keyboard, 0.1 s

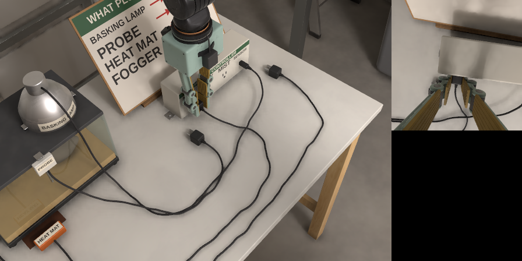R -43 887 775, 1 100 0, 70 0 72, 26. Camera 943, -4 79 61, 100 6 0

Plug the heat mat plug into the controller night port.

> w1 x13
